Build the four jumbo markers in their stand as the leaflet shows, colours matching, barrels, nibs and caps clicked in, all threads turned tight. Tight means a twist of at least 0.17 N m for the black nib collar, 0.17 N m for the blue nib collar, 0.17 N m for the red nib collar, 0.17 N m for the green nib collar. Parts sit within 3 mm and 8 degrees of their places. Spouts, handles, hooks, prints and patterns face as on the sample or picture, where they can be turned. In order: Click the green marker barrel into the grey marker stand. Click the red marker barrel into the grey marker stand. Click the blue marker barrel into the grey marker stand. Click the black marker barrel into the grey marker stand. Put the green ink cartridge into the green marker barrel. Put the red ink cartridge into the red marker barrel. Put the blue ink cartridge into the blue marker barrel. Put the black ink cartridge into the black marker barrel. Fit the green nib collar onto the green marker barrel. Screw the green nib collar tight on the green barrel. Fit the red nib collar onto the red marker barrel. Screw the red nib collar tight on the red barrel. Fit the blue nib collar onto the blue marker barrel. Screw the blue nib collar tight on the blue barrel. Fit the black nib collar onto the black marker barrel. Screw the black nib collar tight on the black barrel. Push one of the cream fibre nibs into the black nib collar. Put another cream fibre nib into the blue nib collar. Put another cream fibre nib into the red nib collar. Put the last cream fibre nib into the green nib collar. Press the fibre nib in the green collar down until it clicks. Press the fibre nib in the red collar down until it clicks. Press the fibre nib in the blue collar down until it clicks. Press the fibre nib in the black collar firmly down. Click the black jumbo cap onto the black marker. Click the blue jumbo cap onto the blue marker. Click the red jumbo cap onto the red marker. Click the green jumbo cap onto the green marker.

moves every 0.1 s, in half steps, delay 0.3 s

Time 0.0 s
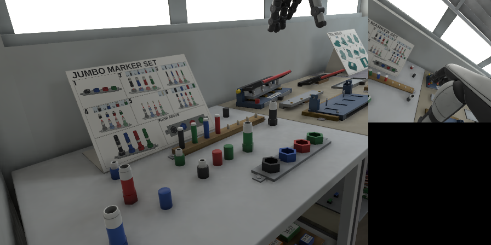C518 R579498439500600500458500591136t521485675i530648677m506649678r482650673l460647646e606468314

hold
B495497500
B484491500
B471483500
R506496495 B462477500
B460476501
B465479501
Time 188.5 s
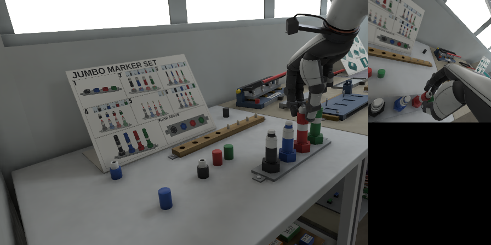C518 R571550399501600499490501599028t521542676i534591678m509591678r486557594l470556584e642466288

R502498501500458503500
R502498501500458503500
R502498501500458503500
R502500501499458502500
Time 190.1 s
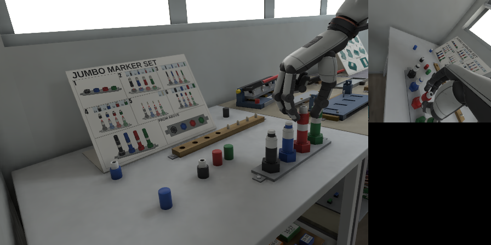C518 R571551400500600501400500507028t521542676i534591678m509591678r486557594l470556584e627463305

R501498498
Rt500502500i499496500m500497500
Rt500504500i499495500m500495500
Ri500495500
Rt500503501i500499500m500501500
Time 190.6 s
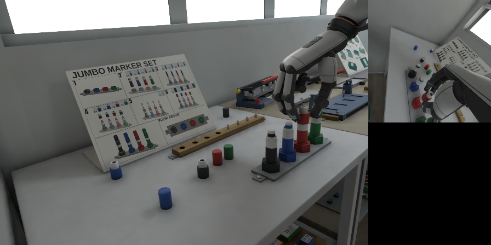C518 R572551400500600501400500507027t521542676i534590678m509590678r486557594l470556584e627463305

Rt500503501
Rt500503499i499497499m500497499r500500499
Rt501510497i499492498m500492498r500500496l500500497
Rt502517494i499489497m499489497l501500496
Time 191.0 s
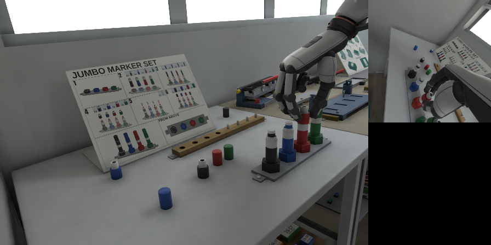C518 R572551400500600501400500507021t521546677i534588678m509589678r486557594l470556584e627463305

R501500498500504500500t502517494m499491496r500500496l501501496
R501500498500518500500t502519494i498489497m499490496r500500496l501501496
R501500498500534500500t501512497i498492498m500493498r500500496
R501500498500546500500t501515496i498492498m500493498r500501496l500501497
R501500498500552500500t501517495i498491497m500492497r500501496l500501497
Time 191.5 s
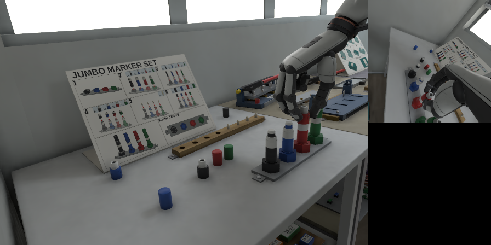C518 R572551400500600501400500508017t522547676i534585678m508586678r486557590l470556581e627463305

R501500498501556498500t502519494i499490497m500491497r500501496l500501497
R502502497501556498500r499501496l500501497
R502502497503550500500l500501497
R501502498503544500500t502519494r499502498
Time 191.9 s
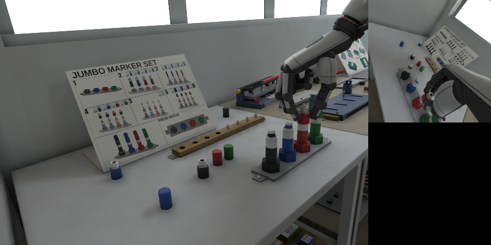C518 R571551400500600499410500544017t521547676i533585678m509586678r486558584l470558576e631464292

R501502498501542498500
R501502498501540498500
R501502498501540498500r500502499
R500502497501542498500
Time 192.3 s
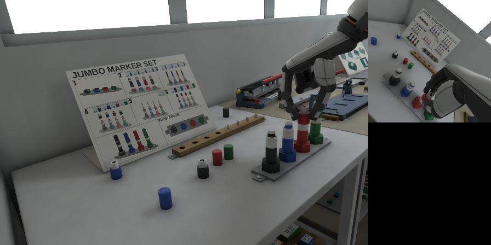C518 R571551400500600500429500571017t521547676i534584678m509586678r486559580l469559573e634466286

R500504497500542497500
R501502498498542499500
R501502498498542499500
R500504497500542497500
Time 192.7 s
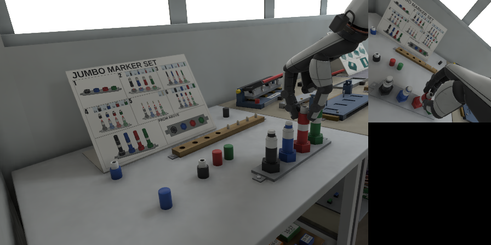C518 R571551400500600501458499591017t521547676i534584678m509586678r486561579l469559572e640467284

R498504499500550497500
R500502500500560497500
R500502500500564497500
R500502500498574499500
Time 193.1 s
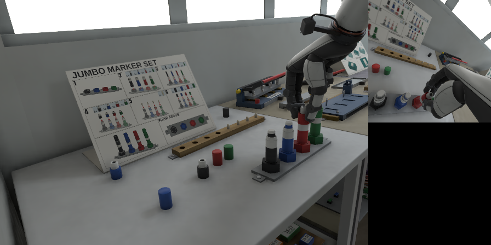C518 R571551400500600500485500599017t521547676i534584678m509586678r486561579l469559572e642467286

R499502502498592499500
R499504502497602498500
R497504500497606498500
R499502502497608498500
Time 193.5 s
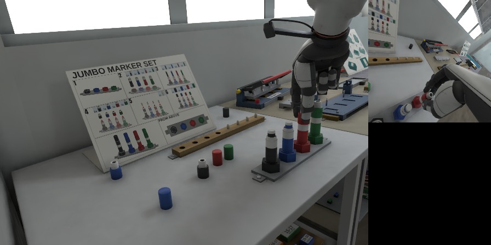C518 R571551400499600501543500590017t521547676i534584678m509586678r486561579l469559572e634463301

R499502502497608498500
R499504502497608498500
R500504503496608499500
R500502503497608500500
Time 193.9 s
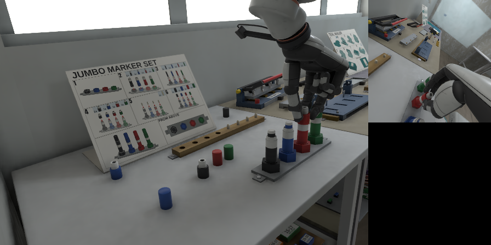C518 R571551400499600501591500541017t521547676i534584678m509586678r486561579l469559572e618463315

R502504501497608500500
R502504501499608502500
R503502502499610502500
R504502501498606503500
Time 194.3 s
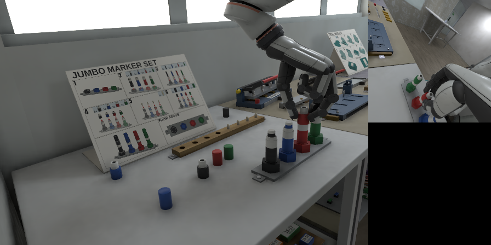C518 R571551400500600501592500460017t521547676i534584678m509586678r486561579l469559572e605469332

R504502501498598503500
R504502501500588503500
R503502500500576503500t503519494i497490497m499491496
R504502498500558503500
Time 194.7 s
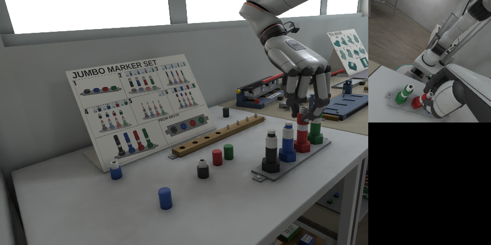C518 R571552401501600501534500406017t521547676i534584678m509586678r486561579l469559572e606472342

R503502500500532503500
hold
hold
R501502498502500501500t501513496i499492497m500494497
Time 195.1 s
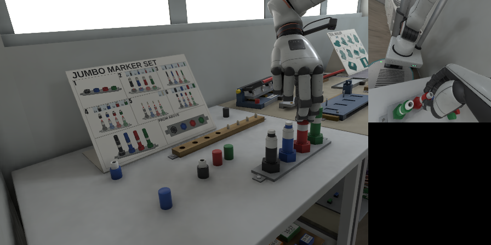C518 R571552401501600500477500403017t522547676i533585678m508585678r486561579l469559572e612470341

Rt500504499i500498499m500498499
Rt500499500i500501500m500501500
Rt500499500i500502500m500502500
Rt500499500i499502500m500502500
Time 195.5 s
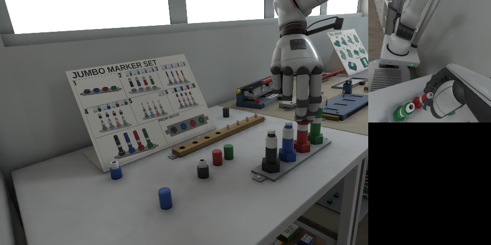C518 R571552401501600500472500404017t522546676i534585678m508585677r486561579l469559572e613470340

Rt500498500i500503500m500502500
Rt500496500i500504500m500504500
Rm500503500
Rt500499500i500503500r500499502l500499502
Rr500497509l501497508
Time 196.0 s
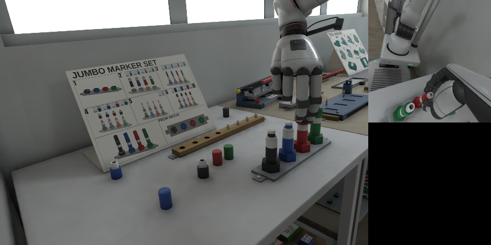C518 R571552401500600500473500404022t522544676i533588678m508588678r486561579l469559572e613470340

R503498500500496500500r500498506l501498505
R501496498500484500500r500499503l501497505
R501494498500466500500i500499500r500497505l501498504
R501492498500442500500
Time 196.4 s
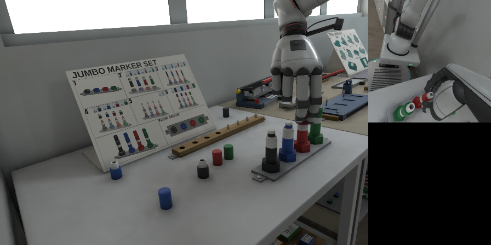C518 R571552401500600500473500404029t522541676i534592678m508591678r486559585l469557577e613470340

R498492499500422500500r500499504l501500503
R498494499500410500500m501501500r500501502
R498498499500404497500r500501502l500501502
R498500499500402497500r500501502
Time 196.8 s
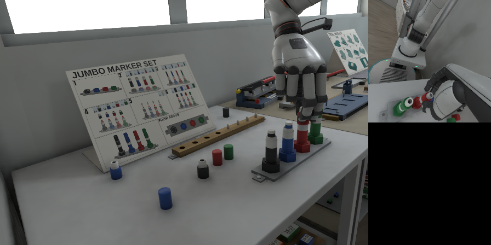C518 R571551401499600501499501400028t522541676i534591678m508591678r486556590l470554582e610471342

R498500496500398497500
R501498496502396497500
R502498497502396497500
R502498497501396498500
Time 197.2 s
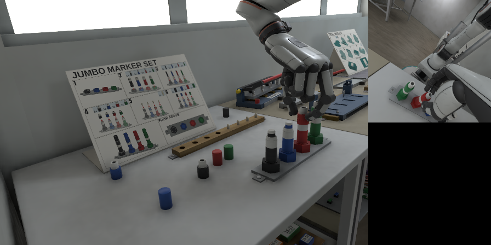C518 R571550401498600500572501430028t522541676i534591678m509592678r486557593l470555584e604470337

R501498496500396500500
R502496497503396500500
R502496497503396500500
R502496497502398501500
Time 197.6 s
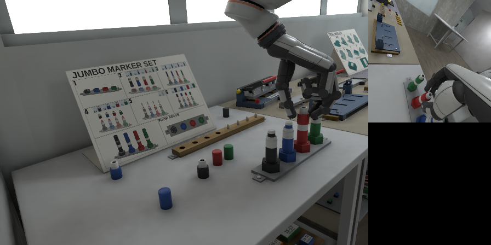C518 R571551400500600499600500503028t522542676i534591678m509592678r486557594l470555585e612465322

R502498497502398501500
R502498497502400501500
R504498498502402504500
R504498498502412504500
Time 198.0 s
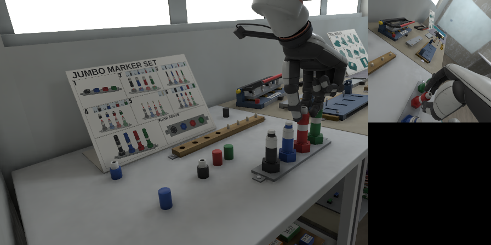C518 R571550400501600499575500566028t522542676i534591678m509592678r486557594l470555585e625463309

R504496498502432504500
R503496500502444504500
R503498500502448504500
R503498500502452504500
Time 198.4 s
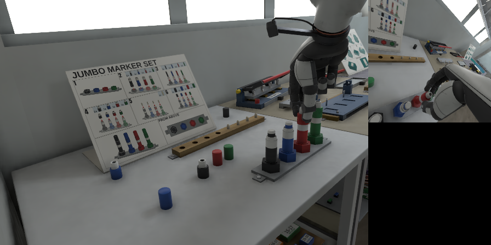C518 R571551399502600499505501600029t522542676i534591678m509592678r486557594l470555585e641466290

R502498501502456504500
R502498501500458503500
R502498501500460503500
R502498501500460503500
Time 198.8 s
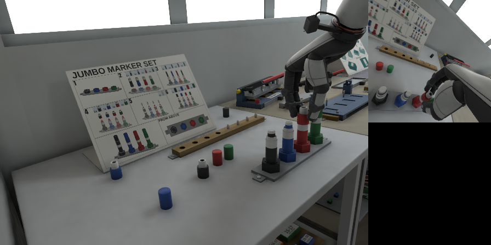C518 R571550399501600500471501596029t522542676i534591678m509592678r486557594l470555585e641467285

R502498501500458503500m499500500
R503500502499456502500
R503500502499454502500
R500500503499454502500
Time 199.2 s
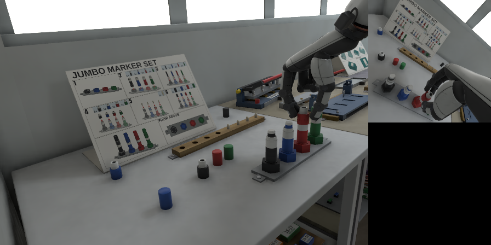C518 R571550399501600500439500579029t522542676i534591678m509592678r486557594l470555585e636467284

R500498503499454502500
R502500501499446502500
R502504501499438502500
R502504501499436502500
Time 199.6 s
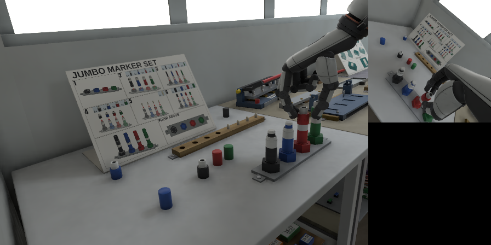C518 R571550400501600501415500553029t522542676i534591678m508592678r486557594l470555585e631464291

R502504501497438500500
R503506502498444499500
R502506501497466500500
R500502500497488500500
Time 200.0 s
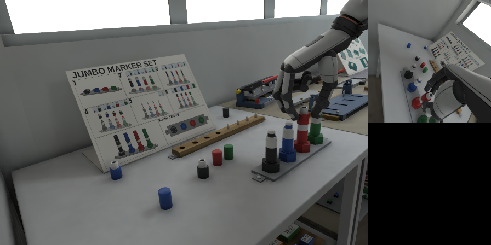C518 R571551400500600502400500509029t522542676i534591678m508592678r486557594l470555585e627463305

R501500498498498499500
hold
Rt500501500i500497500m501498500
Rt500504500i500494500m501496500
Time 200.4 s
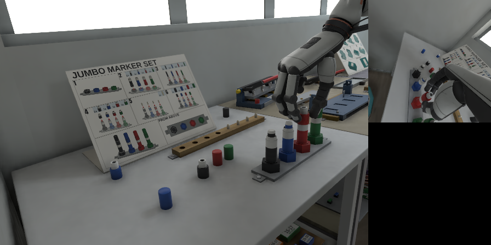C518 R571552400500600501401500487029t522542676i534591678m508592678r486557594l470555585e625463311

Rm500496500
Rt499504500i500494499m500495500
Rt499500500i500499499m499500500
Rt501511497i499494498m500496498r500500498l500500499
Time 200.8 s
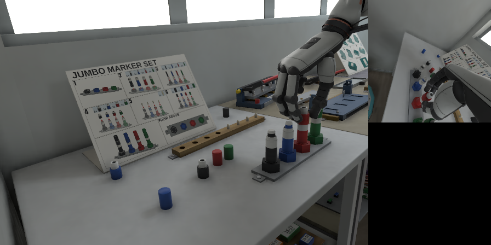C518 R572552400500600501401500487023t522544676i534587678m509589678r486557594l470555585e625463311

Rt502525492i498488496m499489495r500500496l501500496
Rt504535487i497482494m499484493r500500496l501501496
Rr500500496l501501496
R501498498500514500500t504534487i497482494m500484493r500500496l501501496
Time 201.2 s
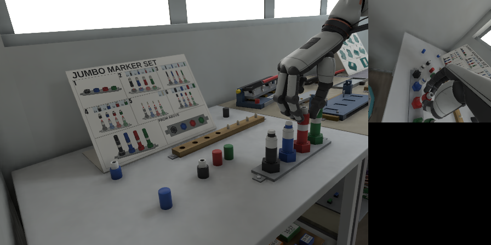C518 R572552400500600501401500488019t522546676i534585678m509587677r486557592l469555584e625463311

R501498498500530500500r500500496
R501498498500548500500r500501496l500501497
R501500498500564500500t504534486r499501496l500501497
R501500498503570500500
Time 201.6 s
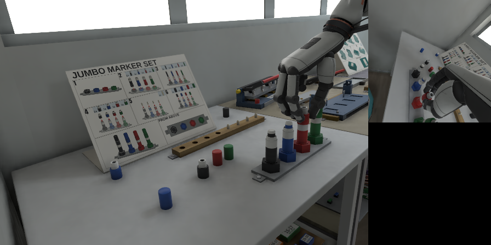C518 R572552400500600500400500498016t521547676i535583678m509586677r486557586l470557578e626463308

R501500498503562500500r499501497l500501497
R502500497503552500500
R502500497501550498500r500502498l500501498
R501500498501548498500
